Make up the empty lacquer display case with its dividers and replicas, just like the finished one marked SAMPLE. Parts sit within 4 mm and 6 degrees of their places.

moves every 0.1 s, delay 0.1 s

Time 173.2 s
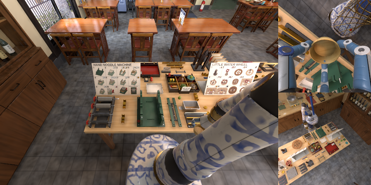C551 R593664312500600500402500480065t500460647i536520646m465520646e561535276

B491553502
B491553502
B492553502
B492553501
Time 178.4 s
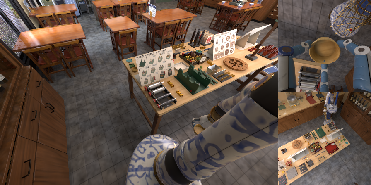C551 R593664312500600500402500480065t500460647i536520646m465520646e561535277

B504555420
B504556420
B504557418
B504556419
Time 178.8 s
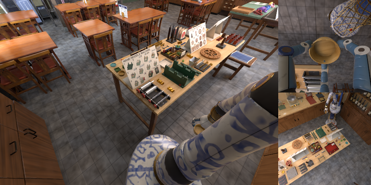C551 R593664312500600500402500480065t500460647i536520646m465520646e561535276

Ri489494498 B504556418
B504556419
B504555421
B504553423
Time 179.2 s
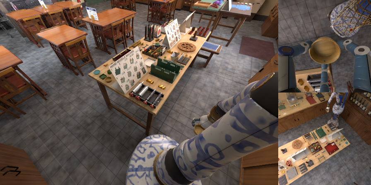C551 R593664312500600500402500480065t500460647i536520646m464520646e561535276

B504551425
B503550427
B503548431
B503545435
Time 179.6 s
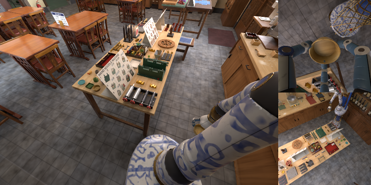C551 R593664312500600501402500480065t500460647i536520646m464520646e561535277

B503543438
B502539443
B501536447
B501533453
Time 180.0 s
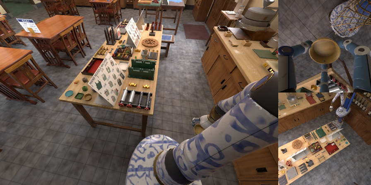C551 R593664312500600500402500480065t500460647i536520646m464520646e561535276

B501529459
B501525464
B501521469
B501516476
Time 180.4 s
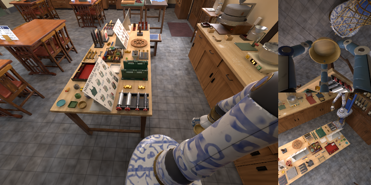C551 R593664312500600500402500480065t500460647i536520646m464520646e561535276

B500512483
B500508488
B500504494
hold
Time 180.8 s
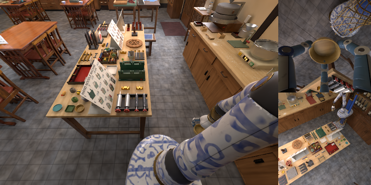C551 R593664312500600500402500480065t500460647i536520646m464520646e561535276

Ri490492498
hold
hold
hold
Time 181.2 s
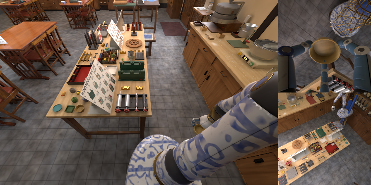C551 R593665312500600500402500480065t500460647i536520646m465520646e561535276

B500502500
B500506500
B501510500
B501512500
B501515500
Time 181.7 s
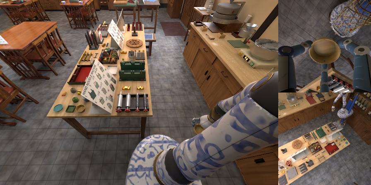C551 R593665312500600500402500480065t500460647i536520646m465520646e560535276

B501519499
B501523499
B501525500
B501528500
